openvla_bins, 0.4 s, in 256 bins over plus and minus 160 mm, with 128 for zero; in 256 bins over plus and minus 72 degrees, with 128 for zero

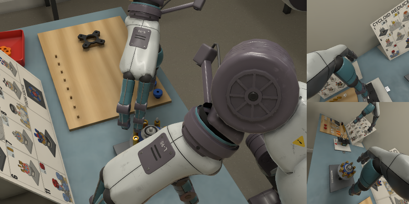R -25 0 817, -6 75 66, -26 62 -74, 105, tips 21 -4 154, 33 120 156, 9 123 155. L -15 152 538, -1 70 72, 93 -26 27, 119, tips 22 14 152, 30 -130 154, 6 -130 154. Camera 1538, 1 -70 -72

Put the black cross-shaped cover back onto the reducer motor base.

97 77 185 130 131 130 204 128 132 128 128 126 128 128 125 128 128 128 128 128 128 128 255 128 128 128 128 128 128 128 128 128
